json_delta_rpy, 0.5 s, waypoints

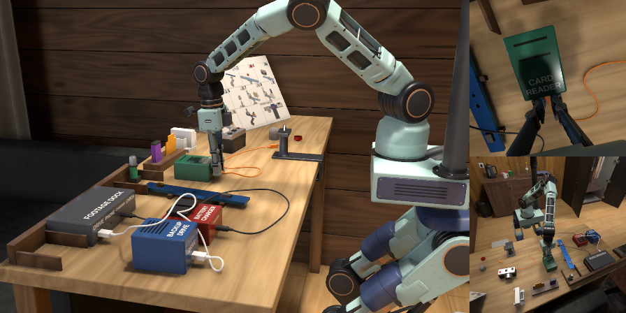R 531 10 34, -8 -1 -100, -1 -100 1, 13. Base. Camera 143 1332 506, 24 -92 -30, -97 -25 -1

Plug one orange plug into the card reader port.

{"arm": {"position": {"x": -1.0, "y": -0.2, "z": -1.0}, "rotation": {"roll": 0.0, "pitch": 0.0, "yaw": 0.1}, "grip": 0.29}}
